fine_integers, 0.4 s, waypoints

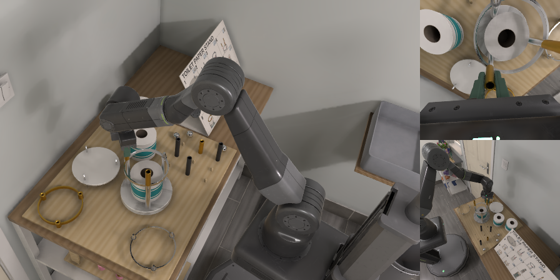R 627 67 961, 1 0 -100, -79 62 -1, 17. Base. Camera 39 702 2066, 27 -58 -76, -83 -54 11
62747,6660,96137,-13690,28146,-53,1722,0,0,0

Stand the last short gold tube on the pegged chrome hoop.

62704,6604,96297,-13702,28188,-43,3622,-11,6,0
